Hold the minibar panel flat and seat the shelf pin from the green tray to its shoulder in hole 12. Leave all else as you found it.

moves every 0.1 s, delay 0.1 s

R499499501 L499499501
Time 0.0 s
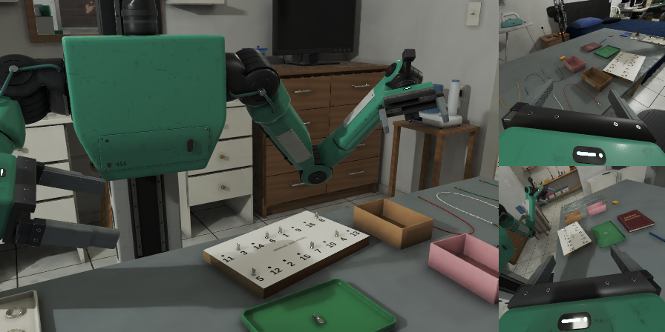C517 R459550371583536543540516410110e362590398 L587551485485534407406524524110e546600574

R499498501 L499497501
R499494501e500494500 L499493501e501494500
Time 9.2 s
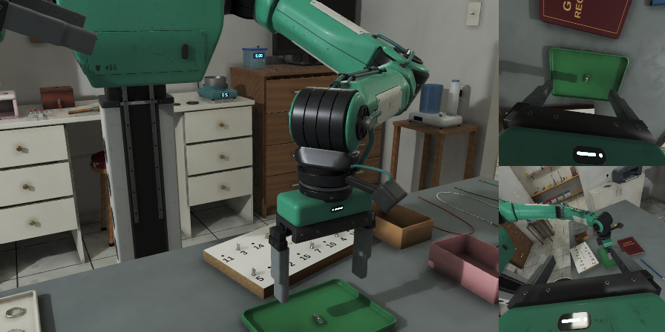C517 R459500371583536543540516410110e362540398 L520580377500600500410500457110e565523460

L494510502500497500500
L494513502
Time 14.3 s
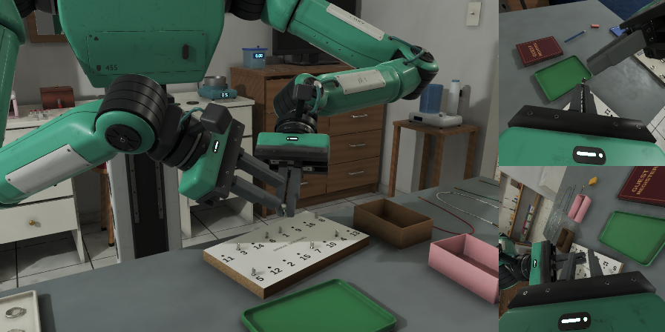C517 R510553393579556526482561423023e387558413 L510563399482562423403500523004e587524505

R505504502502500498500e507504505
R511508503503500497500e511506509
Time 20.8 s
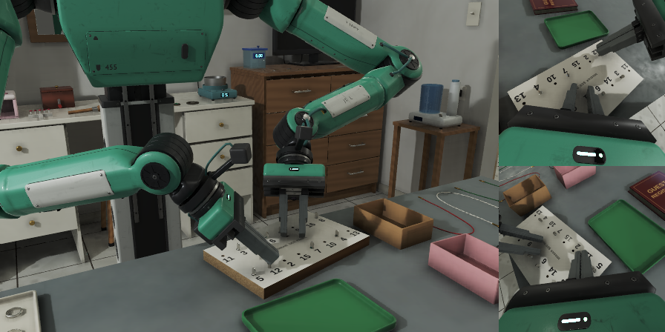C517 R509583402572569502503500400001e379561417 L515585426491567426401499511020e587526527

R499506500
R500506500500500505500
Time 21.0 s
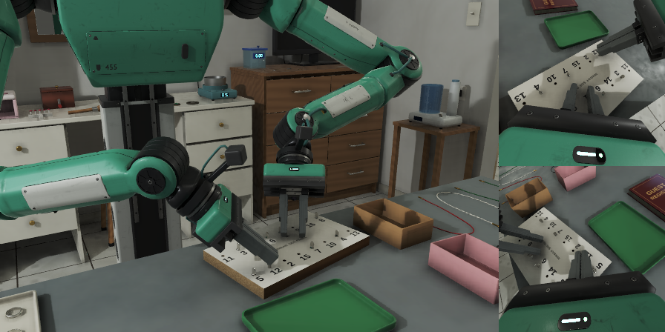C517 R509583402574567502503500400001e378561418 L515585426491567426401499511020e587526528

R502507500500500509500
hold
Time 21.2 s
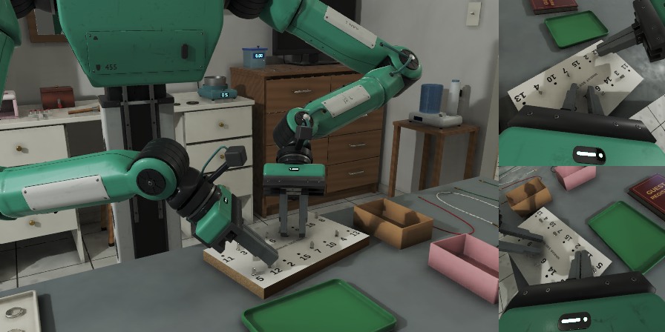C517 R509583402573568502503500400001e379561418 L515585426491567426401499511020e587526528

R501507500
R500508500500500500500
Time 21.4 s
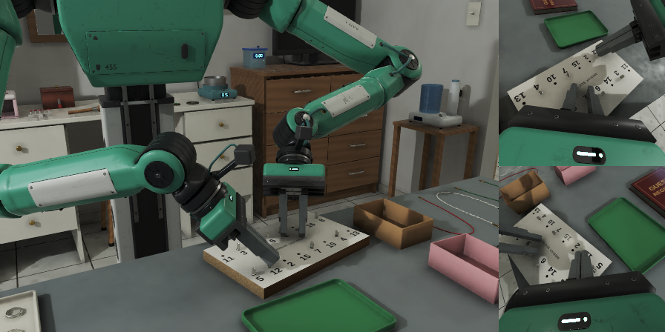C517 R509584402569572502503500400001e381560417 L515585426491567426401499511020e587526527

R499508500500500498500
hold
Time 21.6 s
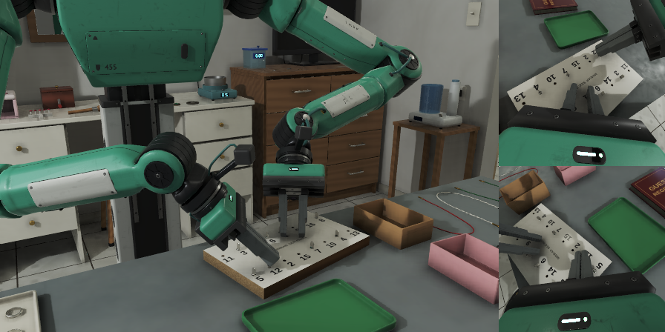C517 R509584402570571502503500400001e380560417 L515585426491567426401499511020e587526527

hold
hold
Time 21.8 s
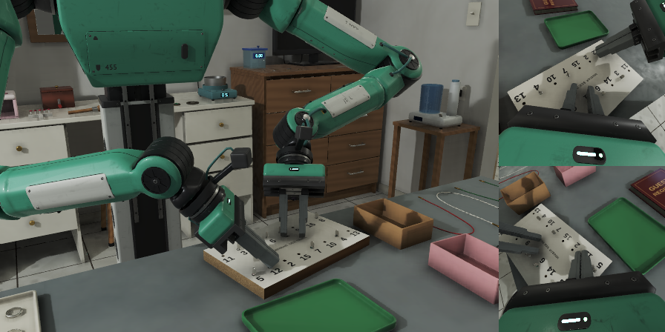C517 R509585402571570502504500400001e379561418 L515585426491567426401499511020e587526528

R500503500
R500502500
R500500500
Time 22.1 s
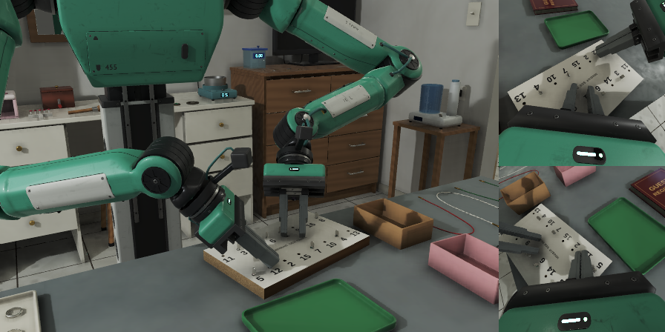C517 R509585402571570502503500400001e379561417 L515585426491567426401499511020e587526528

R500499500500500500500
hold
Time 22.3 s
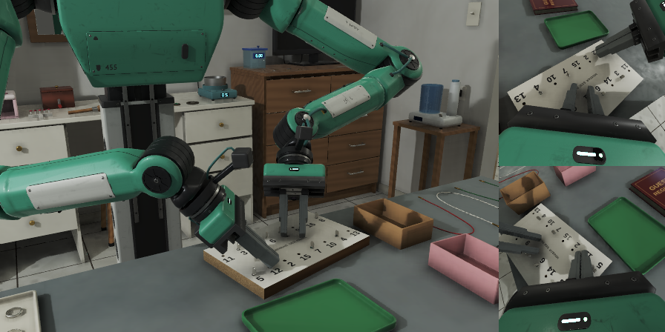C517 R509585402571571502503500400001e380561417 L515585426491567426401499511020e587526527

hold
R500499500500500500517
hold
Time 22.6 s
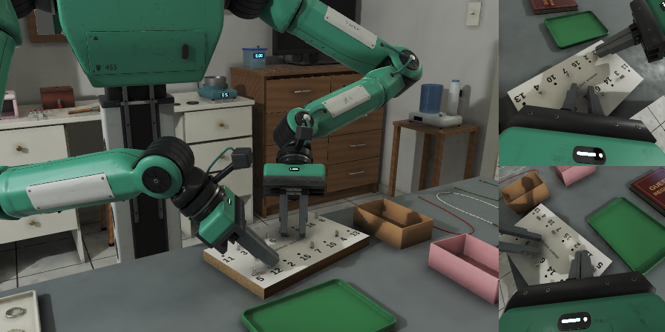C517 R509585402571570503504500400001e380561417 L515585426491567426401499511020e587526527

R499499500
hold
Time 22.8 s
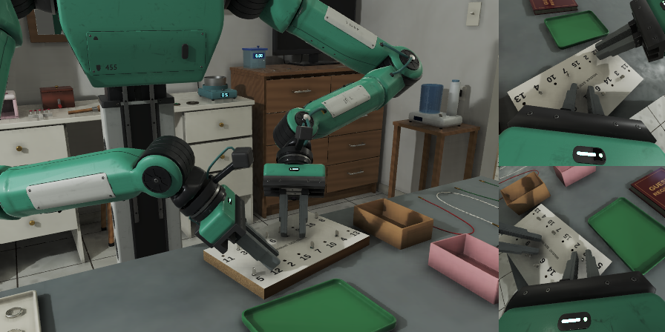C517 R509584402571570503504500400017e380561417 L515585426491567426401499511020e587526527

R498494500e501502502 L501501502
R498485501e501500499 L501492503
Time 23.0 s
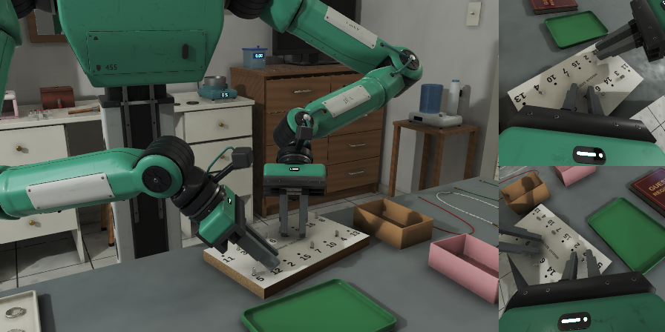C517 R509584402571570503504500400017e380561417 L515585426491567426401499511020e587526528

R496474501 L500478504
R492465500 L499466508
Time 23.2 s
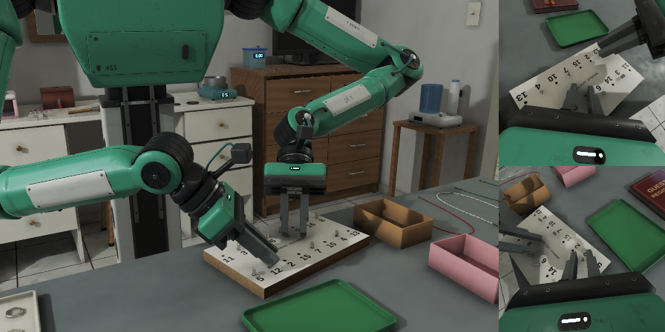C517 R509582402571570503504500400017e380561417 L516584426492568427401499511020e588525528

R488461500 L500461512
R486461501 L500461514
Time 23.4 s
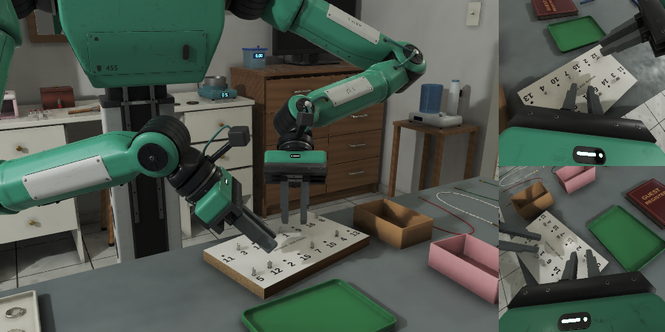C517 R508575402571570502503500400017e379559415 L516577427492568427401500511020e589522528

R487467500 L500467512
R490476500 L500477509
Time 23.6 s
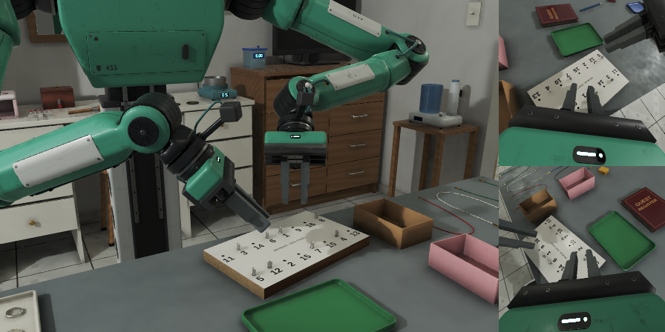C517 R505566402571570502503500400017e378557413 L516569430492568427401500511020e591517530

R493487500 L499486506
hold
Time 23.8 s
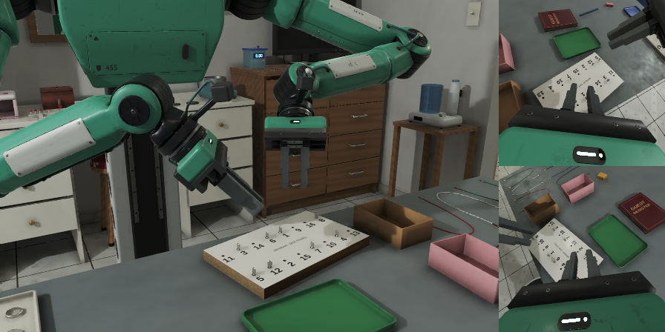C517 R503561401571570502503500400017e377556411 L516564432492568427401500511020e592514531

L499498501
R499499501
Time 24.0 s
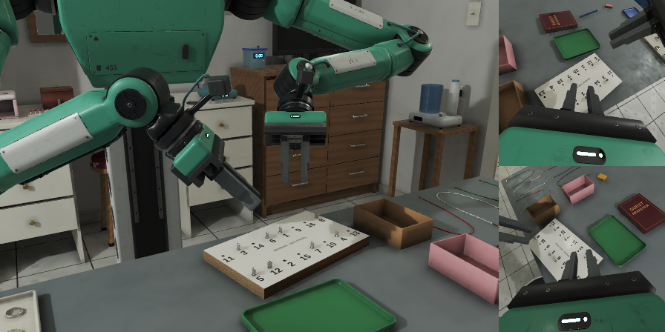C517 R502560401571570503503500400017e377555410 L516562433492568427401500511020e593514532

hold
hold
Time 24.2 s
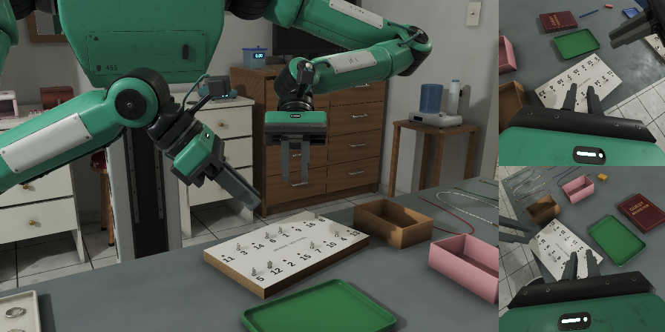C517 R502560401571570503504500400017e377555410 L516562433492568427401500511020e593514532

hold
hold
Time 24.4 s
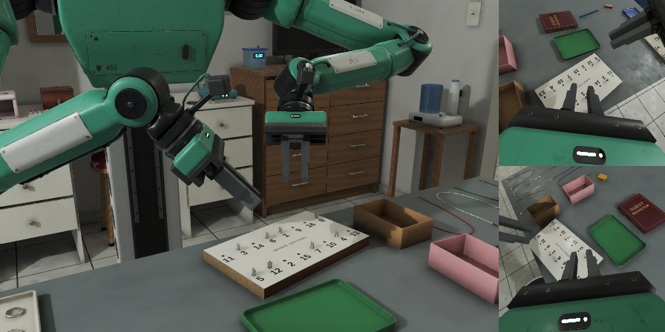C517 R502560402571570503504500400017e377555410 L517562433492568427401500511020e593514532

hold
hold
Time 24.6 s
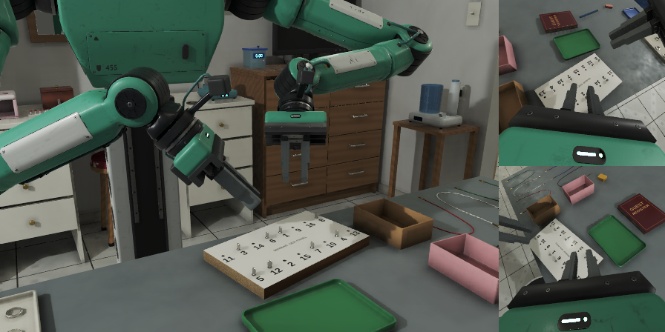C517 R502560402571570503504500400017e377555410 L517562433492568427401500511020e593514532

hold
hold
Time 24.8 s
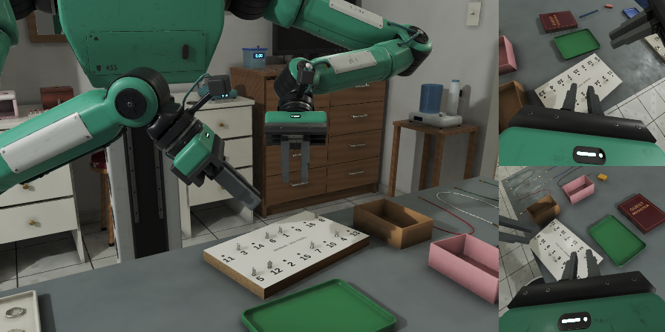C517 R502560402571570503504500400017e377555410 L517562433492568427401500511020e593514532

done
